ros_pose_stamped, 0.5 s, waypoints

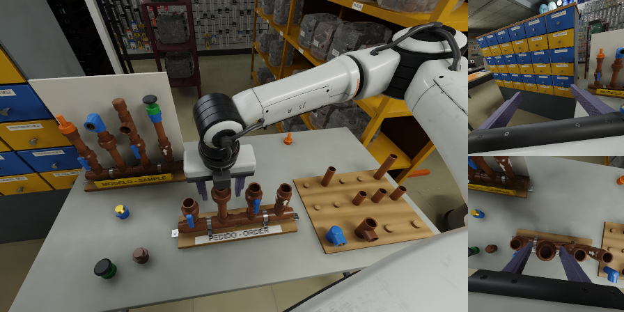R 423 -122 187, 20 -5 -98, -27 -96 0, 71. L 416 485 243, 96 20 -21, 21 -98 0, 128. Base. Head -24 45. Camera 144 -33 607, 65 -29 -71, -41 -91 0
right_pose: {position: {x: 0.4235, y: -0.1220, z: 0.1866}, orientation: {x: 0.985, y: -0.135, z: 0.105, w: 0.013}}
right_gripper: {position: 0.0707}
left_pose: {position: {x: 0.4159, y: 0.4851, z: 0.2433}, orientation: {x: -0.774, y: -0.081, z: -0.625, w: 0.064}}
left_gripper: {position: 0.1280}
base: {forward: 0.0000, left: 0.0000, turn_left: 0.000}
head: {pan: -0.417, tilt: 0.786}

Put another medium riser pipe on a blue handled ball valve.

right_pose: {position: {x: 0.4366, y: -0.1324, z: 0.2404}, orientation: {x: 0.986, y: -0.118, z: 0.120, w: 0.010}}
head: {pan: -0.415, tilt: 0.785}
